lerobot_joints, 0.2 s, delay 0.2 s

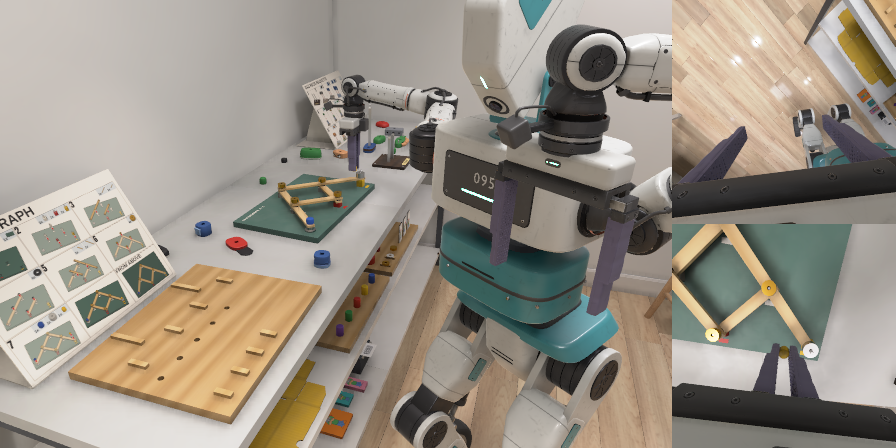R joints 86 143 -82 74 -88 96 -10, -93 -726 886, 1 1 -100, -85 -53 -1, 16. L joints -9 138 37 104 -38 94 -143, 349 268 1106, 0 0 -100, 0 -100 0, 128. Torso joints 267. Base. Camera 867 576 1442, -51 -75 -43, -82 57 -2
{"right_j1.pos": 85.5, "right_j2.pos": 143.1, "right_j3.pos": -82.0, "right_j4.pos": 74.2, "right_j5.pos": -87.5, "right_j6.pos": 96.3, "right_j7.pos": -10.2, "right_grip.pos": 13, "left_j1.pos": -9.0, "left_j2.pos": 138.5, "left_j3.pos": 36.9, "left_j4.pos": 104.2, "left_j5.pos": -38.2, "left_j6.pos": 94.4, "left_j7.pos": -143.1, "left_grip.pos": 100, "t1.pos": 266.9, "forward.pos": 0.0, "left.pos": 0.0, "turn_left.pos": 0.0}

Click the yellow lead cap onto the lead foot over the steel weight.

{"right_j1.pos": 84.6, "right_j2.pos": 142.2, "right_j3.pos": -82.4, "right_j4.pos": 63.4, "right_j5.pos": -88.2, "right_j6.pos": 95.6, "right_j7.pos": -20.2, "right_grip.pos": 0, "left_j1.pos": -8.9, "left_j2.pos": 138.6, "left_j3.pos": 37.0, "left_j4.pos": 103.7, "left_j5.pos": -38.1, "left_j6.pos": 94.8, "left_j7.pos": -143.3, "left_grip.pos": 100, "t1.pos": 264.6, "forward.pos": 0.1, "left.pos": 0.0, "turn_left.pos": 0.0}
